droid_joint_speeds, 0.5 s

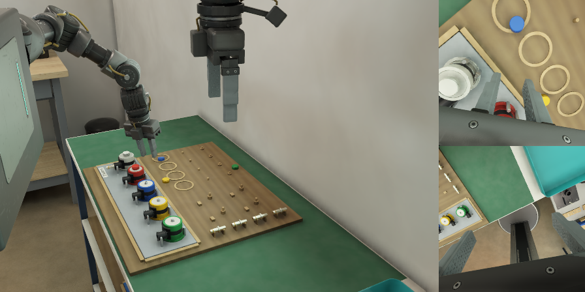R joints 151 -4 -135 103 -28 50 -160, 456 -30 1308, 0 0 -100, 0 -100 0, 110. L joints 73 85 -112 90 -44 -7 -31, 350 665 902, 15 8 -99, 82 -57 7, 32. Torso joints 871. Base. Camera 317 -689 1539, 18 89 -42, 98 -21 -1

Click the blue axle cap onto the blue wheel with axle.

[0.00, 0.00, 0.00, 0.00, 0.00, 0.00, 0.00, 0.00, 0.02, -0.31, -0.10, -0.69, -0.12, 0.47, 0.47, 0.71, 0.001, 0.000, 0.000, 0.000]
